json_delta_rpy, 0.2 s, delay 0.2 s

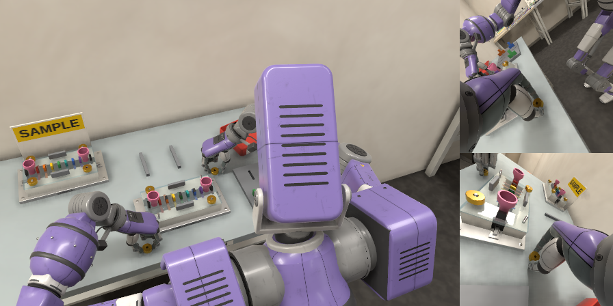R 593 -24 16, 0 0 -100, 34 94 0, 11, tips 15 28 125, 15 63 126, 7 45 63, -10 43 56. L 393 236 16, 0 0 -100, 0 100 0, 10, tips 15 -30 124, 15 -65 125, 7 -44 63, -10 -42 57. Camera -231 289 953, 65 -29 -70, -37 -93 4

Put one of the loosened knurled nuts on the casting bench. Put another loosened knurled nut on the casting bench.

{"right": {"thumb": {"thumb_x": -1.0, "thumb_y": -7.3, "thumb_z": 2.0}, "index": {"index_x": -1.0, "index_y": 7.0, "index_z": 1.9}}, "left": {"grip": 0.11, "thumb": {"thumb_x": 0.0, "thumb_y": 6.1, "thumb_z": 1.0}, "index": {"index_x": -1.0, "index_y": -7.3, "index_z": 1.1}}}
